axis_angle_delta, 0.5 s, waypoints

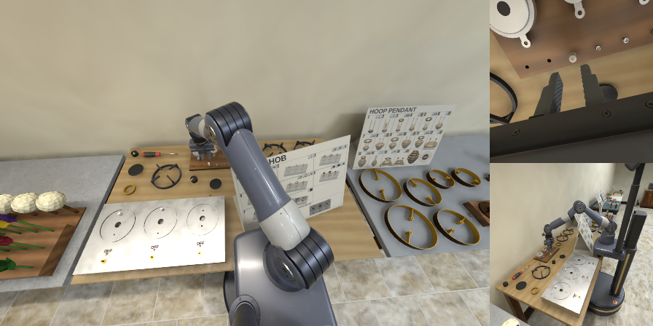R 568 307 98, -1 0 -100, 0 -100 0, 27. Base. Camera 15 148 778, 59 -5 -81, -9 -100 0

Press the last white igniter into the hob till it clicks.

position: 0.5 -0.3 -2.2; rotation: -0.30 -0.95 -0.09 0.4
base: 0.0 0.0 0.0
